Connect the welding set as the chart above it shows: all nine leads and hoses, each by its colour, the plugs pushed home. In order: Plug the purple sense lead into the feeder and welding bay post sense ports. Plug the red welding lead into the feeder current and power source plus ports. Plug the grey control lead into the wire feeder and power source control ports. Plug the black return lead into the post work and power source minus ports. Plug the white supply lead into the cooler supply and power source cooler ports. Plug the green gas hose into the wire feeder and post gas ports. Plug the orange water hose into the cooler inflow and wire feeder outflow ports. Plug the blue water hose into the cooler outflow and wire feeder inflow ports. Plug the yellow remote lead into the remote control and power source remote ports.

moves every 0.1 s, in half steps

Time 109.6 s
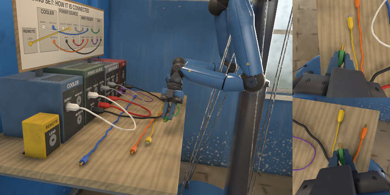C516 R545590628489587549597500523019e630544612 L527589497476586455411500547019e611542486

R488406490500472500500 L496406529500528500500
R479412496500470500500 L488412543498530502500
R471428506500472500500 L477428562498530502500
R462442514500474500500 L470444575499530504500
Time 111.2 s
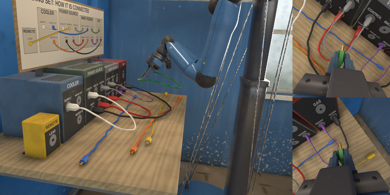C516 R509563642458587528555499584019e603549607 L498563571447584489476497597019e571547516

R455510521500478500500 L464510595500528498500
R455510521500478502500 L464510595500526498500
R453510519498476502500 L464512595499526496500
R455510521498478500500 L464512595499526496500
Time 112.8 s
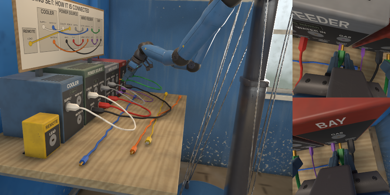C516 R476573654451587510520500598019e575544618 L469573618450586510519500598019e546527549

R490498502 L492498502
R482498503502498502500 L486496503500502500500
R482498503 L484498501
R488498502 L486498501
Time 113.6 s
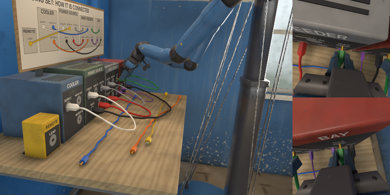C516 R471573655450586510519500598019e572543620 L464573619450586510520500598019e543524551

R480498504 L481500506
R471500506 L471500508
R461500508 L461500510
R455498511 L455500511
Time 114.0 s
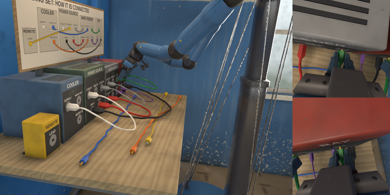C516 R468573655452587510519500598020e568541621 L461573620451587509520501598019e539519553

R445498513 L448500514
R438498514 L448500514
R438498516 L446500515
R446498515 L450500514
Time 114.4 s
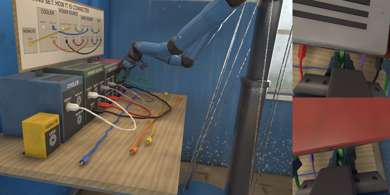C516 R467573655453588509519500598020e564539622 L460573620453588508520501598019e536515555

R469498508 L467500511
R489496504 L485500505
R502496500 L498500502
R509496496 L506500499
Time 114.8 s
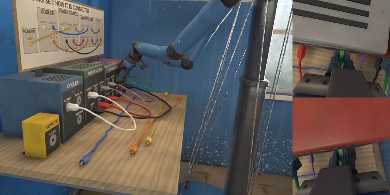C516 R467573656452587510519499598019e567541621 L460573620452587509520500598019e539520553

R509496496 L506500499
hold
L504498497
hold
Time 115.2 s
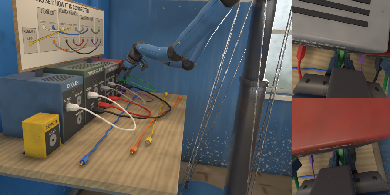C516 R467574656450586510519499598019e569542620 L460573620451587510520500598019e540522552

hold
hold
R506496499500500500500 L506496499 B500500500
hold
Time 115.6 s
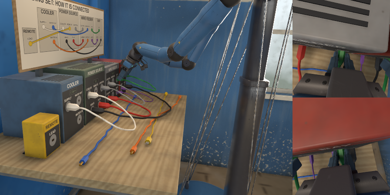C516 R467574656450586510519499598019e569542620 L460573620451586510520500598019e540521552

hold
hold
R504496499 L504496499
hold
hold
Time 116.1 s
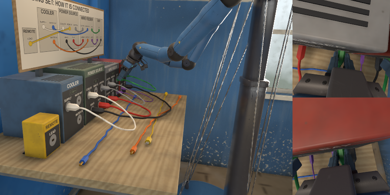C516 R467574656450586510519499598019e568542621 L460573620451586510520500598019e540521552

hold
R502498500 L502498500500500500500
hold
hold
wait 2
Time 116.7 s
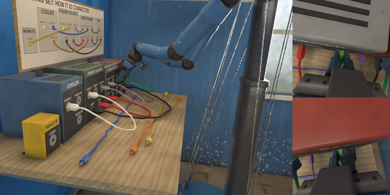C516 R467574656450586510519499598019e568541621 L460573620451587510520500598019e540521552

R502498500500500500513 L502498500500500500513
hold
hold
hold
hold
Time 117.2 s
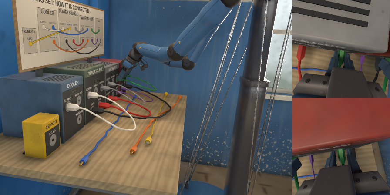C516 R467573656450586510519499598032e568541621 L460573620451587510520500598019e540521552

hold
hold
hold
hold
hold
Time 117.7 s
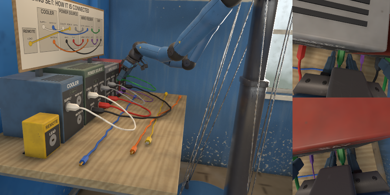C516 R467573656450586510519499598032e568541621 L461573620451587510520500598032e540521552

hold
hold
R512490498 L510492498
R524478495 L520482496500500502500
R531464494500502500500 L529466490500498502500
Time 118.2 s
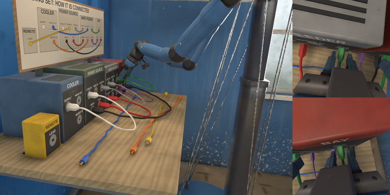C516 R470570655450586510519499598032e570542620 L463570619450586510520500598032e542523551

R539456492500504500497 L533454479500496500497
R547468491500512500500 L531466449500488500500
R555486489500522498500 L525484420498478500500
R557500489500528498500 L520498402498474500500
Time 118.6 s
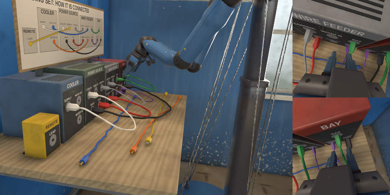C516 R481564653452586516531499595029e576545617 L470564607449586504508500600029e547530544

R555510491500530500500 L516504397500472500500
R555514491500530500500 L514508393500470500500
R556512493500530500500 L514508393500470500500
R556512493500530500500 L516510395498472500500
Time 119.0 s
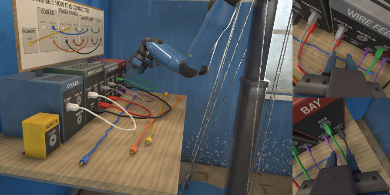C516 R494567651457586527552500585029e587547612 L473566583450586494487499599029e554539532

R557512491500528498500 L516510395498472500500
R557514491500528498500 L514508395500470500500
R555514491500530500500 L514508395500470500500
R555514491500530500500 L516508395498472500500
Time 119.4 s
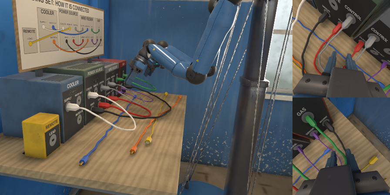C516 R506570649464586535570500571029e598549608 L477568560452586483466499594029e560544521

R555516491500530500500 L516508397498472500500
R555518491500530500500 L516508397500470498500
R555520491500528500500 L516508397500472500500
R555520491500528500500 L516508397498472500500
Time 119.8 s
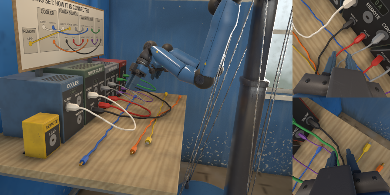C516 R517574648472586542583500556029e608548606 L480569540456586475448499586029e567547511

R557520491500530498500 L516508397498472500500
R557522491500530498500 L516508397500472500500
R557522491500530500500 L517508399500472500500
R557520491500530500500 L517510399498472500500
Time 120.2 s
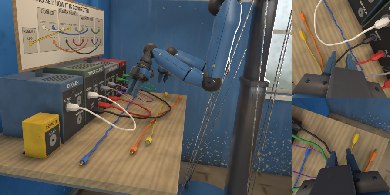C516 R532579646484586548595500533029e617547605 L485571514464586465429499571029e574548505

R555520491500528500500 L517512399498472500500
R555522491500528500500 L517516399500472500500
R557524491500530498500 L517516399500472500500
R555524491500530498500 L517518399500472500500
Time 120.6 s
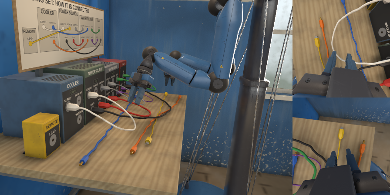C516 R543584644494586550599499513029e625545604 L489575494471586459417499556029e580549502

R555522489500528500500 L515520399498472500500
R555522489500528500500 L517522401498472500500
R555522491500528500500 L515522401500472500500
R553522492498528500500 L514528406500474500500
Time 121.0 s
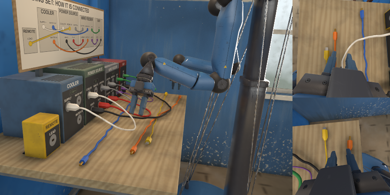C516 R557590642506586550599500489029e632543604 L493580469482587454406499535029e581549501

R549520490498526500500 L513538412498476500500
R533514493500518500500 L510548437498482500500
R520510496500510500500 L505552462498490500500
R512506498500506500500 L500542482500496500500
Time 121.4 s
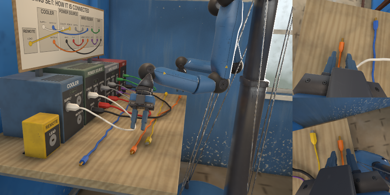C516 R563593640512587548597500476029e636542604 L495591457488586451403499523029e580549501

L500526490500498500500
R502500500 L499512496
hold
hold
hold
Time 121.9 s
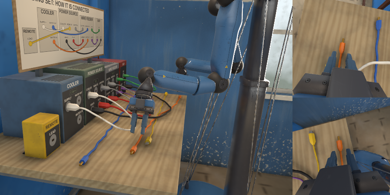C516 R564593640512587548597500476029e636541604 L495593456488586451403499523029e580549501

R502506508500502498500 L499506494
R501514516 L495514487500498498500
R499526525500504500500 L489524476
R500538531 L486534470
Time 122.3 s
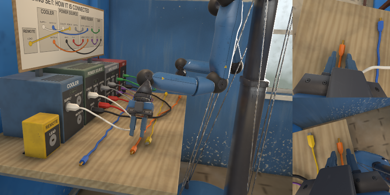C516 R564596644514587548597499474029e634542602 L494596453489586451402500522029e578549501

R501540526500502500500 L491538473
R501538518 L494536481
R502530512 L498528488500498500500
R504520507 L499520494
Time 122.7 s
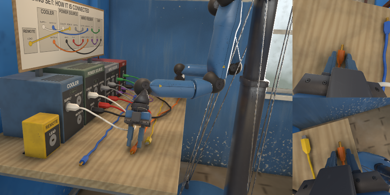C516 R564605648514587548596499473029e632543599 L492604448490586451402500521029e575548500

R503510504 L500510498
hold
hold
R500500498500502500471 L500500500500502500471
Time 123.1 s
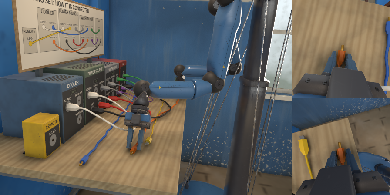C516 R564606649514587548596499473029e632543598 L492606448490586451402500521029e575548500

hold
hold
hold
hold
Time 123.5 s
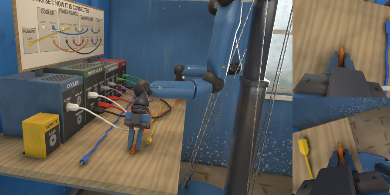C516 R564606648515587548596499472020e632543599 L492606448489586451402500522020e575548500

hold
hold
hold
R502490500 L502490500
R504476497502498500500 L506478499
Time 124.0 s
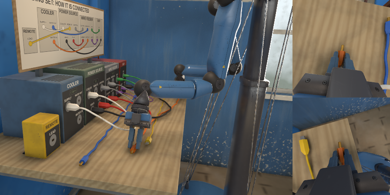C516 R565604648515587548596499472019e632543599 L492604448489586451402500522019e575548500

R509458494 L512458498502498500500
R515442491502498500500 L520440496
R528428486504498499500 L535428491504500499500
R539422482504498499500 L552422484
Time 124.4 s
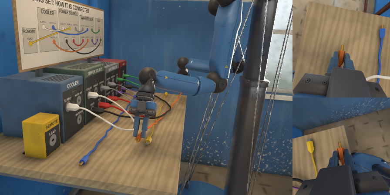C516 R569591646514586550597500474019e638540599 L498591446489588453402500522019e579549501

R551430480504498499500 L569430478504500497500
R557442479506498497500 L579442474506500497500
R551456480506498497500 L571456478
R542466484504498499500 L558466483502502500500
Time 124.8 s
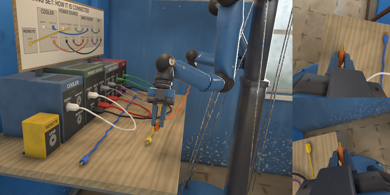C516 R580579641514584553597500476019e651534602 L514579442490589456402500522019e586548504

R529478490504498499500 L540478486502502498500
R517486495 L523486491502500498500
R507494496 L509494496
hold
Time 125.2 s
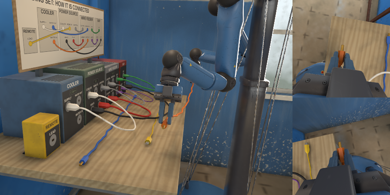C516 R584576640513583554597500477019e656530607 L519576440490590457403501523019e589548506

hold
hold
hold
hold
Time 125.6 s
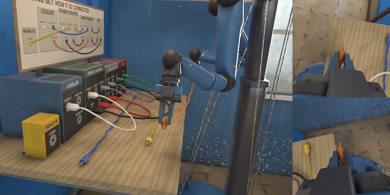C516 R584576640513583554597500477019e656530607 L519576440490590457403501523019e589548506

R491498498500496500500 L496496503500502500500
R482494491500492500500 L489494506500508500500
R467490486498486500500 L478490514500514500500
R450486483498480500500 L470484522500520500500
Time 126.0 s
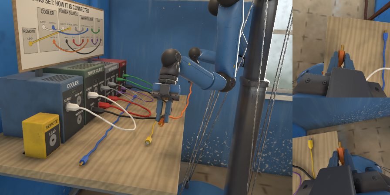C516 R578575638509583555599500485019e653532610 L515575442487590457405501530019e588548506

R434482476498472500500 L461480528500526500500
R423478470498468500500 L453478532500532502500
R417476469498466500500 L452478534500534502500
R417476469498464498500 L450476536498534500500
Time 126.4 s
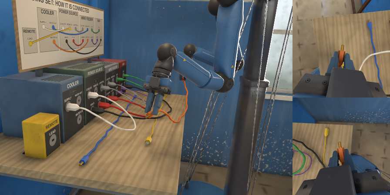C516 R561570631495584554599499510019e641539616 L505570450477589461415500552019e586548504

R416476468498464498500 L450476534498534500500
R418476467498466500500 L452476534500534500500
R418476467498464500500 L450476536500534502500
R416476468498464500500 L450476536500534502500
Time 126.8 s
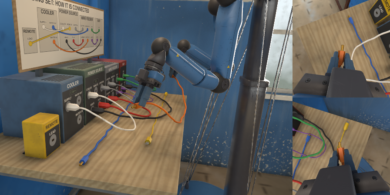C516 R542565624481585550593499537019e627545615 L494564458467589468431501573019e581549501

R417476469498466500500 L452476534500534502500
R417478469498464500500 L452478536500534500500
R418486467498464500500 L450486536500534500500
R418494467498466500500 L450494536500534502500
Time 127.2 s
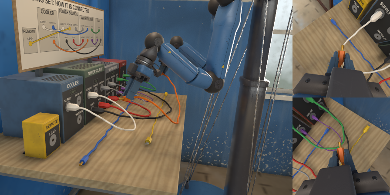C516 R524561616469585542580499560019e612548611 L483561465459588477453501588019e574548499

R418504467498464498500 L452502536500534502500
R418510467498464498500 L452510536500534502500
R418516467498464500500 L452518536500534502500
R418520467498464500500 L452520536500532502500
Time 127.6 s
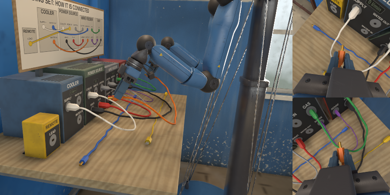C516 R505564609459586531560499580019e600549607 L471564473453588489477500597019e569548498

R420522467498464498500 L452520536500532502500
R420522467498464498500 L452520536500534502500
R418524467498466500500 L454522536500534502500
R418526467498466500500 L452524536500534502500
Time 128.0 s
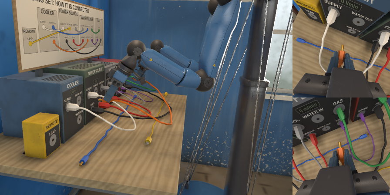C516 R489568602454587520540499592019e589548605 L462568480451587500500500600019e563547497

R423540472498468498500 L452538534500530502500
R429558479498474498500 L451556530500524502500
R441576489500484500500 L457572521500516500500
R457584498500492500500 L463582511500508500500
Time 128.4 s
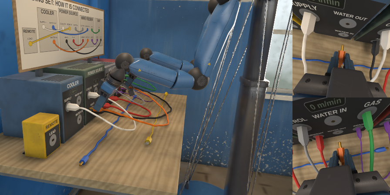C516 R473581598452587511521499598019e578546604 L451580487452587509519500598019e556545497

R468576504 L469574508
R473562507 L473558505
R479538506 L476534505
R485518505 L482516503
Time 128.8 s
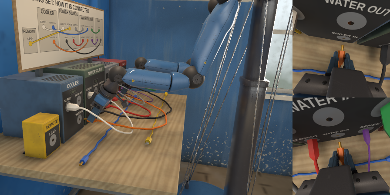C516 R466595599452587510520500598019e574544604 L444594488451587510520500598019e552544496

R493506504 L492506502
L498500500
R502500500
hold
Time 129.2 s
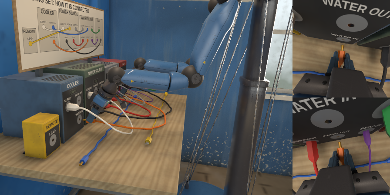C516 R465595599452587510520500598019e573544604 L443594488451587510520500598019e550543496

hold
hold
R492496500500500502500 L492498502
R484494501500498502500 L484498503
R482494502 L482498503
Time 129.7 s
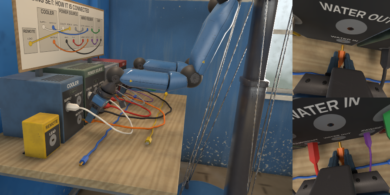C516 R463595599451587510519500598019e571543604 L441594489451587510520500598019e549542496

R484496503 L484498503
R488500502 L488498502
R492502502 L492500502
R492498502 L492500502
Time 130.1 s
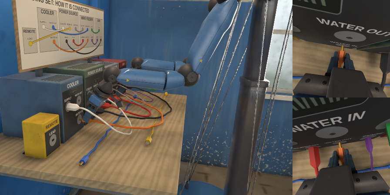C516 R460595599451587510519500598019e568542603 L439594489451587510519500598019e546541496

R488500502 L488500502
R478500504 L478500504
R469498506 L469500506
R461498508 L463500507500502502500
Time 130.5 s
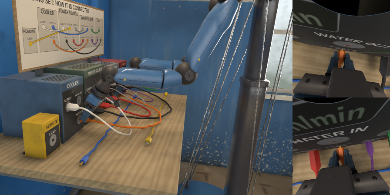C516 R458595600452587510519500598019e565541603 L436594490452587510519500598019e542540496

R455500509 L457500508
R451500510 L453500509
R443498511 L445500511
R443498509 L445500511
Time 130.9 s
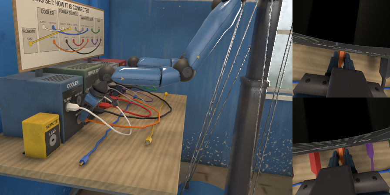C516 R457595600454588509519499598020e559538603 L435594490454588510520500598019e537537495

R447498508 L449500508500500508500
R464498505 L466498505
R482498501 L484498501
R496500501 L498500500
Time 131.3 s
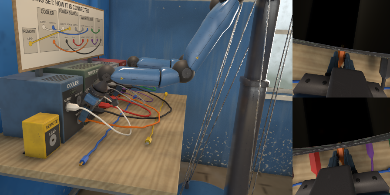C516 R457595600455589509519499598019e562540603 L435594490454589509520500598019e540538496

R504500499 L506500501
R504498501 L504498501
L502498502
R502498502
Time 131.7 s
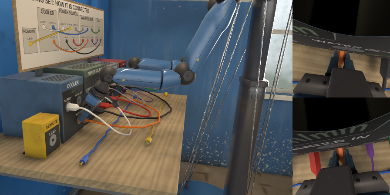C516 R457595600452587509519500598019e565541604 L435594490452587509520501598019e542540496

hold
R504498499500500502513 L504498501500500502513
hold
hold
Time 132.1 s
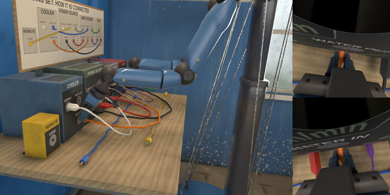C516 R457595600452587509519500598019e565541603 L435594490451587509520501598019e543540496

hold
hold
hold
hold
